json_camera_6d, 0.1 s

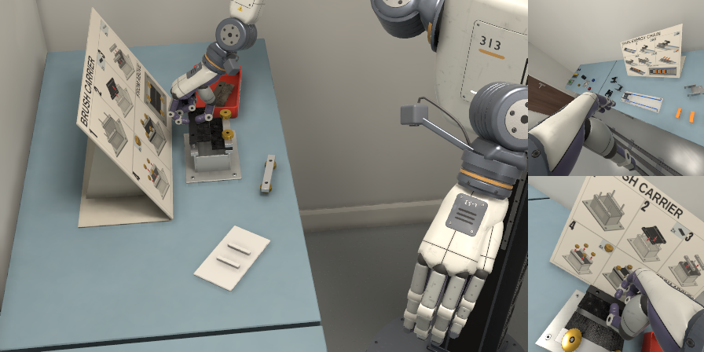R -155 -112 1702, 2 84 54, -99 8 -9, 4, tips 18 33 106, 18 59 109, 6 45 63, -10 42 56, -22 42 51. L 200 134 918, 1 75 66, 52 -57 63, 96, tips 15 12 123, 21 -106 124, 4 -106 125, -13 -107 122, -28 -104 102. Camera 1998, -1 -75 -66
{"right": {"position": [-0.155, -0.112, 1.702], "rotation": [0.118, 0.535, -0.837, -0.993, 0.076, -0.091], "gripper": 0.004, "thumb": [0.018, 0.033, 0.106], "index": [0.018, 0.059, 0.109], "middle": [0.006, 0.045, 0.063], "ring": [-0.010, 0.042, 0.056], "little": [-0.022, 0.042, 0.051]}, "left": {"position": [0.200, 0.134, 0.918], "rotation": [-0.852, -0.342, 0.396, 0.524, -0.570, 0.633], "gripper": 0.096, "thumb": [0.015, 0.012, 0.123], "index": [0.021, -0.106, 0.124], "middle": [0.004, -0.106, 0.125], "ring": [-0.013, -0.107, 0.122], "little": [-0.028, -0.104, 0.102]}}

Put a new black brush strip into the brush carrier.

{"right": {"position": [-0.155, -0.110, 1.701], "rotation": [0.117, 0.536, -0.836, -0.993, 0.076, -0.090], "gripper": 0.000, "thumb": [0.018, 0.038, 0.103], "index": [0.019, 0.052, 0.105], "middle": [0.006, 0.045, 0.062], "ring": [-0.010, 0.042, 0.057], "little": [-0.021, 0.042, 0.051]}, "left": {"position": [0.199, 0.135, 0.918], "rotation": [-0.853, -0.341, 0.396, 0.523, -0.571, 0.633], "gripper": 0.096, "thumb": [0.015, 0.012, 0.123], "index": [0.021, -0.106, 0.124], "middle": [0.004, -0.106, 0.125], "ring": [-0.013, -0.107, 0.122], "little": [-0.028, -0.104, 0.102]}}
